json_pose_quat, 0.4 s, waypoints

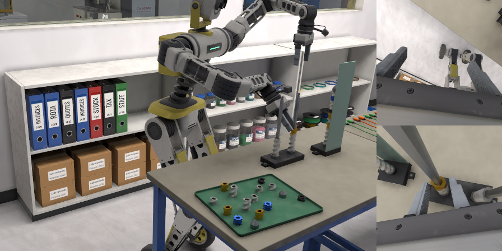R 481 8 133, 67 3 -74, 5 -100 0, 36. L 378 317 332, 0 0 -100, 0 -100 0, 110. Base. Camera 1030 -1572 741, -51 78 -36, 83 56 4
{"right": {"position": [0.481, 0.008, 0.133], "rotation": [0.006, -0.934, -0.023, -0.357], "gripper": 0.036}, "left": {"position": [0.378, 0.317, 0.332], "rotation": [0.000, 1.000, 0.000, 0.000], "gripper": 0.110}, "base": [0.000, 0.000, 0.000]}

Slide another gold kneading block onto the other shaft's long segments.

{"right": {"position": [0.428, -0.042, 0.154], "rotation": [-0.001, -0.934, -0.005, -0.356]}, "left": {"position": [0.378, 0.317, 0.333]}}
